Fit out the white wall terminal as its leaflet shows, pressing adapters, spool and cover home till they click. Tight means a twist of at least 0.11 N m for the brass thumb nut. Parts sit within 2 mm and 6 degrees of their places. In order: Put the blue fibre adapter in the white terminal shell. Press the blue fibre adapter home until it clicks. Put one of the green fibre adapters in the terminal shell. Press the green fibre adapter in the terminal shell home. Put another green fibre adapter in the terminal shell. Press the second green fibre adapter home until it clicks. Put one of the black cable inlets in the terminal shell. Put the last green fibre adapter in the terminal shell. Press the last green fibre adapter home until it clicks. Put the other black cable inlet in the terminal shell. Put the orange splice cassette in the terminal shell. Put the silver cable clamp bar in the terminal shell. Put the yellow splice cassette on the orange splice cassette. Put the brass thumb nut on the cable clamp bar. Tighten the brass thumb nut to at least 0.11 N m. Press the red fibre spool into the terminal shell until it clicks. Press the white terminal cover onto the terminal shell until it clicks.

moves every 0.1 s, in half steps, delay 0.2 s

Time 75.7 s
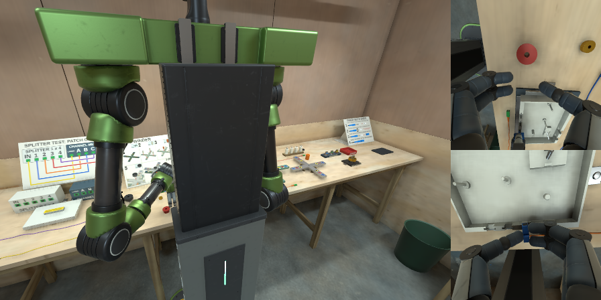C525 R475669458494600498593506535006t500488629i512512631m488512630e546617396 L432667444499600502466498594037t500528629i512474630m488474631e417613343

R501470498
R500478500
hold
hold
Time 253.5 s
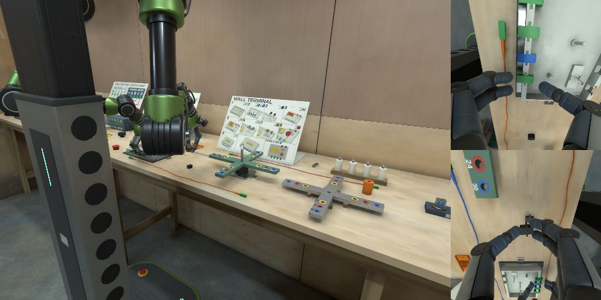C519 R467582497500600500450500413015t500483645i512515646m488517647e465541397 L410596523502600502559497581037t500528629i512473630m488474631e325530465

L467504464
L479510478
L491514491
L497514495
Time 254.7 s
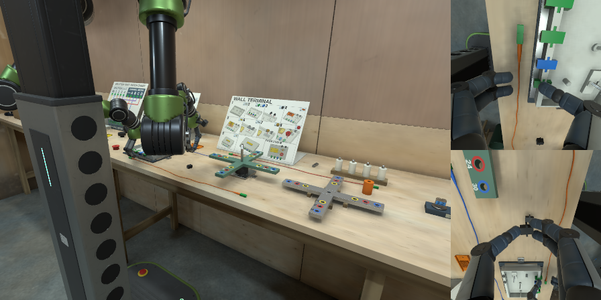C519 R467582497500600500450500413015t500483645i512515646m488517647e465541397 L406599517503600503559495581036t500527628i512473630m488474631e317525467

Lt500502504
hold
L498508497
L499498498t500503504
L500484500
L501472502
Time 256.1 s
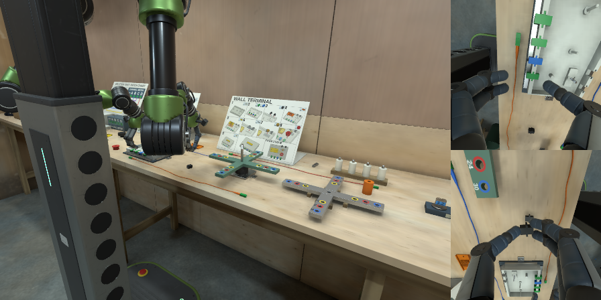C519 R467581497500600500450500413015t500483645i512515646m488517647e465542397 L405586522498600504552498585053t500536634i512465635m488466635e321527466

R500486500 L500454576505456521500
R500486500 L498452580502456520500
R500484500 L493452588499456520500
R500484500 L490452597495456518500
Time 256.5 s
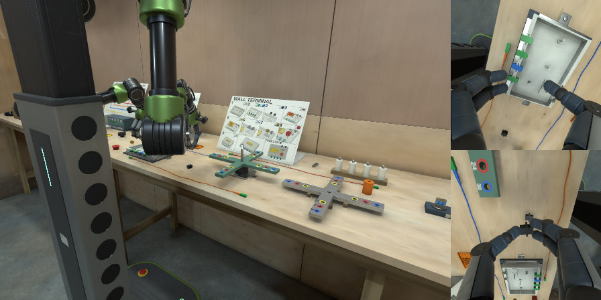C519 R467579497500600500450500413015t500483645i512515646m488517647e465542398 L406579534486599504530500595054t500536634i512465635m488465636e336537469

R500484500 L480452607492456516500
R499486498 L470454614488458511500
R499484498 L455458617487458506500
R499484498 L437462615488460501500
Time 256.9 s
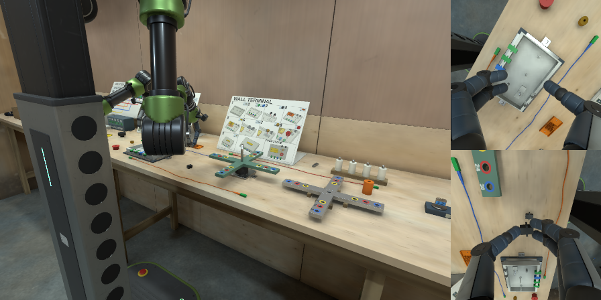C519 R467576497500600500450500413015t500483645i512515646m488517647e465542398 L404571549476597497505504600054t500536634i512465635m488465636e357544477

R499484498 L419470608493462497500
R499484498 L405478598500462493500
R499484498 L395484586505464489500
R499482498 L385492576511466488500
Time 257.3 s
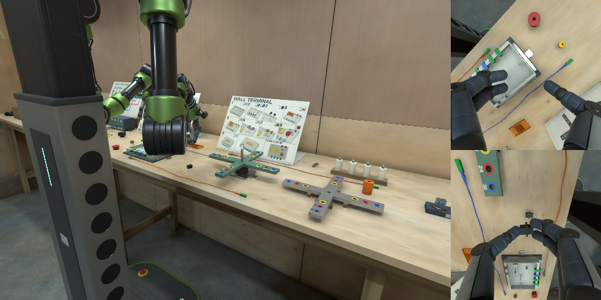C519 R467574497500600500450500413015t500483645i512515646m488517647e465542399 L393564570478596484479512597054t500536634i512465635m488465636e373547495

R499482498 L379496568515466487500
R499482498 L374502561518466487500
R499482498 L373506555521466488500
R499482498 L371508549524466488500
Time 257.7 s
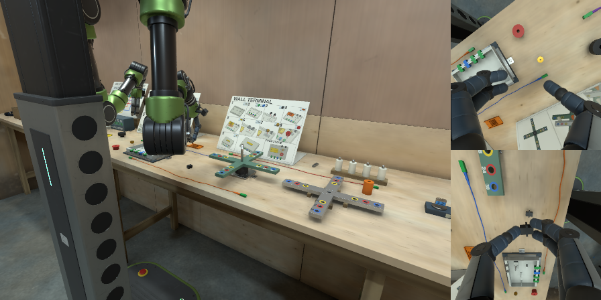C519 R467571497500600500450500413015t500483645i512515646m488517647e464542400 L378563581487598484463510592054t500536634i512465635m488465636e374546500

R499482498 L382510541524470488500
R499486496 L404508531520476491500
R500490497 L433506520515484494500
L463502509
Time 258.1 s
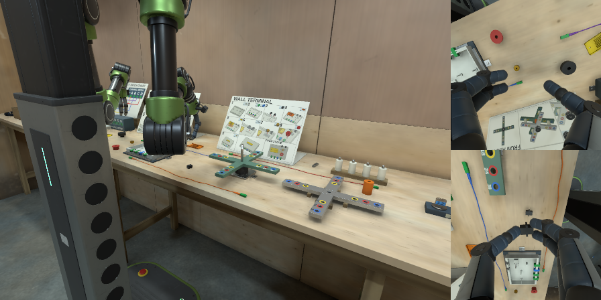C519 R467568497500600500450500413015t500483645i512515646m488517647e464543401 L355564591498600495445503583054t500536634i512465635m488465636e371546502

L484500502504496499500
hold
hold
hold
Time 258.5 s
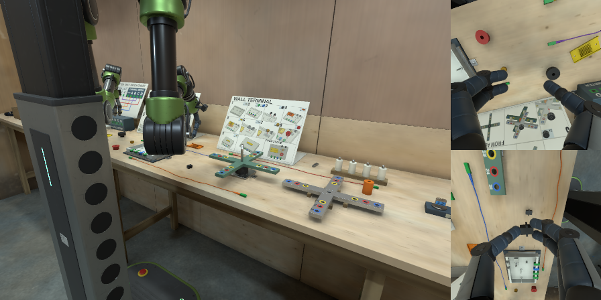C519 R467567497500600500450500413015t500483645i512515646m488517647e464543402 L349565593501600500440501580054t500536634i512465635m488465636e370546502

hold
hold
R499500496 L500498497
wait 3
L500500497
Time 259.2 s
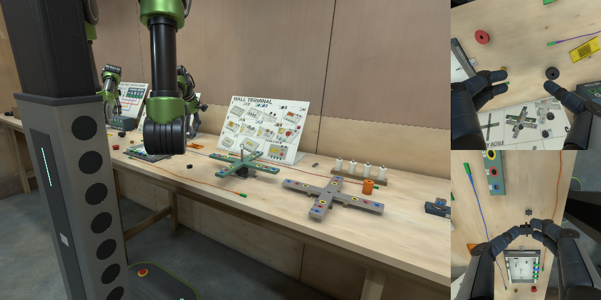C519 R467567497500600500450500413015t500483645i512515646m488517647e464543401 L349565593500600500440500580054t500536634i512465635m488465636e370546502

R499508498e500510500 L500510497e500510500
R499526498e500528500 L500526497e500528500
R499544498e500544500 L500544497e500544500
R500556497e500552497 L500554497e500554497
R500556497e500554497 L499556498e500554500
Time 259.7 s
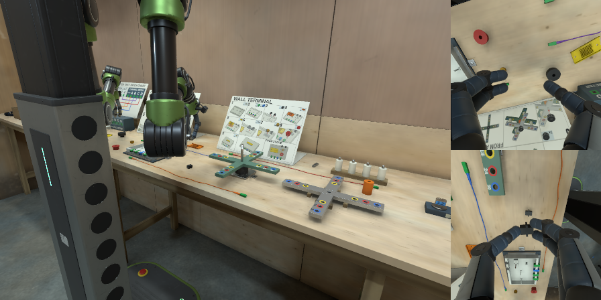C519 R467570497500600500450500413015t500483645i512515646m488517647e464544401 L349567593500600500440500580054t500536634i512465635m488465636e370548502

R500548497e500554500 L499548498e500554503
R499530498e500538503 L499530498e500538503
R499514498
hold
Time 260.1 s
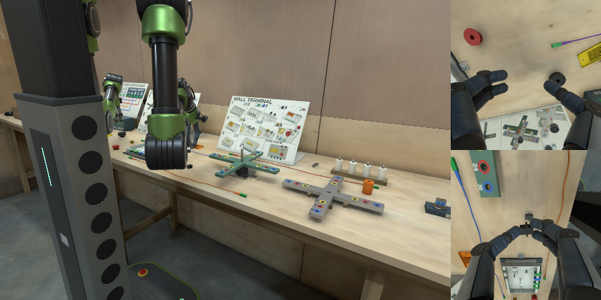C519 R467579497500600500450500413015t500483645i512515646m488517647e464553401 L349576593500600500440500580054t500536634i512465635m488465636e370556502

hold
R489502522500500503500
R475502552498500504500
R458504586495502506500
R445504610493502507500
